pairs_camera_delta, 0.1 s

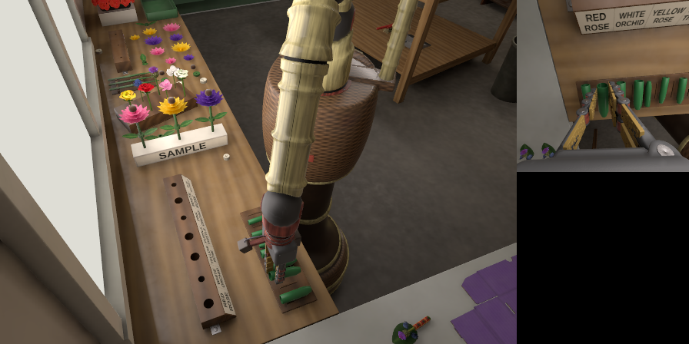R 46 255 911, 0 68 73, -32 -70 64, 23. Base. Camera 1772, 0 -68 -73

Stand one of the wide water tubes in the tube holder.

position x=-22 y=-5 z=-34 rotation rx=-3.4 ry=-7.1 rz=+10.7 grip=-5 | base forward=+0 left=+0 turn_left=+0.0
